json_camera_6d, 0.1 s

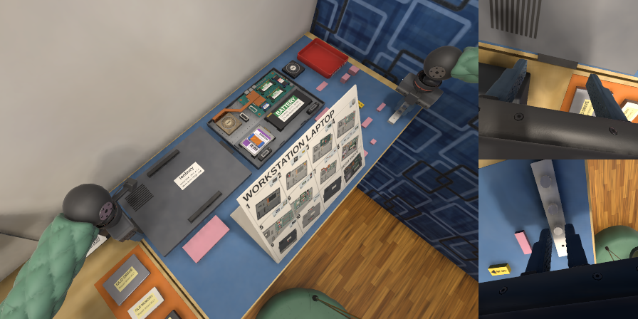R 557 -172 906, 2 42 91, 71 63 -32, 19. L -301 181 725, 2 42 91, 71 63 -31, 80. Base. Camera 793, -2 -42 -90
{"right": {"position": [0.557, -0.172, 0.906], "rotation": [0.708, -0.647, 0.284, 0.706, 0.634, -0.315], "gripper": 0.019}, "left": {"position": [-0.301, 0.181, 0.725], "rotation": [0.702, -0.652, 0.287, 0.711, 0.630, -0.312], "gripper": 0.080}, "base": [0.000, 0.000, 0.000]}

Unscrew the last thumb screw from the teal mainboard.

{"right": {"position": [0.548, -0.185, 0.885], "rotation": [0.708, -0.647, 0.284, 0.706, 0.634, -0.316], "gripper": 0.019}, "left": {"position": [-0.301, 0.181, 0.726], "rotation": [0.702, -0.652, 0.286, 0.712, 0.630, -0.311], "gripper": 0.080}, "base": [0.000, 0.000, 0.000]}
